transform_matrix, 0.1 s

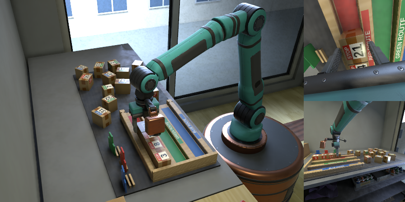R 660 380 82, 0 0 -100, -95 -33 0, 66. Camera 677 1324 852, -4 -83 -56, -100 5 0
matrix: 0.327 -0.945 0.002 0.660 -0.945 -0.327 -0.003 0.380 0.004 -0.001 -1.000 0.082; gripper: 0.066

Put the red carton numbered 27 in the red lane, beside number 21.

matrix: 0.326 -0.945 0.003 0.660 -0.945 -0.326 -0.002 0.379 0.003 -0.002 -1.000 0.108
